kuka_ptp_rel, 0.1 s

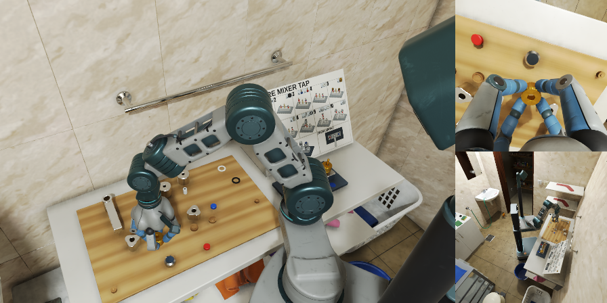R joints 58 -87 27 106 0 47 2, 487 46 74, 0 0 -100, 89 46 0, 28, tips 0 -23 157, 23 0 157, 0 24 157, -24 0 157. Torso joints 594. Base. Camera 55 463 916, 34 -66 -67, -88 -47 2

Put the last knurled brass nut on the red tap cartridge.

PTP_REL {A1 1.28, A2 -0.55, A3 -1.24, A4 1.55, A5 -0.02, A6 -0.34, A7 -1.21}
GRIP(13.5)
